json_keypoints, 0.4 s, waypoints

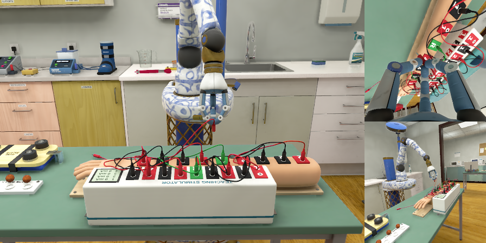R 522 65 995, 35 -1 -94, 94 -5 35, 6, tips 0 -16 146, 7 3 143, -8 4 144. Base. Camera 1356 -24 1297, -94 -1 -34, -1 100 -2
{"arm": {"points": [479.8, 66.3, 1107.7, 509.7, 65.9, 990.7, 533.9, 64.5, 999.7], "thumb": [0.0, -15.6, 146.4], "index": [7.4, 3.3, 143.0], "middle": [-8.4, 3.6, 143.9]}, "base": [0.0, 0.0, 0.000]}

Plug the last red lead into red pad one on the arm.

{"arm": {"points": [493.0, 114.9, 1093.4, 562.3, 130.2, 996.2, 577.2, 133.1, 1009.3], "thumb": [0.0, -15.5, 146.4], "index": [0.4, 2.4, 139.6], "middle": [-0.7, 2.7, 140.4]}, "base": [0.0, -0.1, 0.000]}
